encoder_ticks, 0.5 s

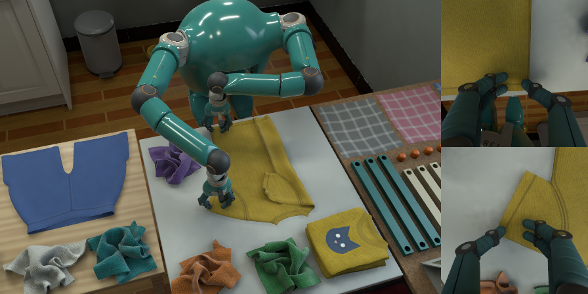R joints 127 60 -96 71 106 -81 -53, 640 -223 798, 0 0 -100, 1 100 0, 27, tips 0 -23 145, 12 21 146, -12 21 146. L joints 129 20 -77 104 -84 87 13, 328 -131 797, -1 0 -100, -15 -99 0, 22, tips 0 20 145, 12 -18 146, -12 -19 146. Torso joints 304. Base. Camera 1294 -433 1993, -58 19 -79, 29 96 2
3496,2729,960,2859,3256,1124,1445,27,0,-23,145,12,21,146,-12,21,146,3520,2271,1172,3227,1095,3039,2198,22,0,20,145,12,-18,146,-12,-19,146,304,0,0,2048

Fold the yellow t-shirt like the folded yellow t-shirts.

3492,2719,961,2858,3255,1128,1453,0,0,4,135,12,-1,139,-12,-1,139,3512,2283,1169,3240,1091,3035,2198,0,0,-8,132,12,5,137,-12,3,137,304,0,0,2048
